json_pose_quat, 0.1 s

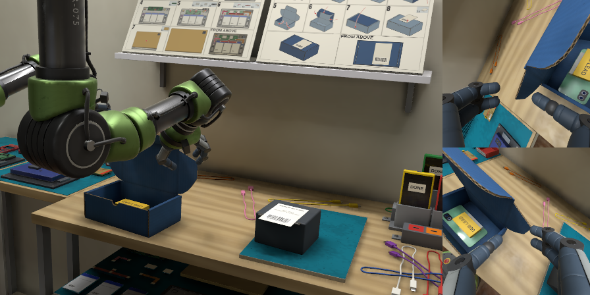R 491 -113 998, 61 34 -72, 72 -62 32, 45, tips 0 -31 146, 12 31 147, -12 31 147. L 511 163 1010, 67 -17 -72, -70 -46 -55, 46, tips 0 31 129, 12 -31 130, -12 -31 130. Base. Camera -381 -788 1308, 81 53 -24, 56 -83 5
{"right": {"position": [0.491, -0.113, 0.998], "rotation": [0.004, -0.816, -0.437, -0.377], "gripper": 0.045, "thumb": [0.000, -0.031, 0.146], "index": [0.012, 0.031, 0.147], "middle": [-0.012, 0.031, 0.147]}, "left": {"position": [0.511, 0.163, 1.010], "rotation": [0.121, -0.777, 0.507, -0.352], "gripper": 0.046, "thumb": [0.000, 0.031, 0.129], "index": [0.012, -0.031, 0.130], "middle": [-0.012, -0.031, 0.130]}, "base": [0.000, 0.000, 0.000]}

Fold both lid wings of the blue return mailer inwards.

{"right": {"position": [0.523, -0.104, 0.995], "rotation": [-0.015, -0.803, -0.460, -0.379], "gripper": 0.046, "thumb": [0.000, -0.032, 0.146]}, "left": {"position": [0.523, 0.159, 0.987], "rotation": [0.044, -0.822, 0.424, -0.376], "gripper": 0.045, "thumb": [0.000, 0.032, 0.129], "middle": [-0.012, -0.032, 0.131]}}
